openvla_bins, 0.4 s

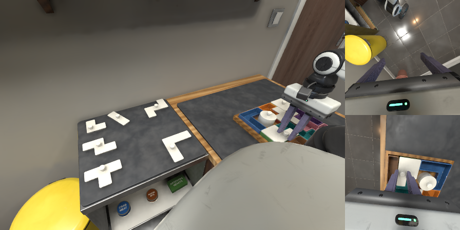R 409 65 566, 1 77 64, -43 -58 70, 29. L -467 413 55, -1 77 64, 2 64 -77, 128. Base. Head -48 40. Camera 479, 0 -77 -64

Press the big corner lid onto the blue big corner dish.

86 105 122 129 123 123 58 128 128 128 128 128 128 255 128 128 128 128 128
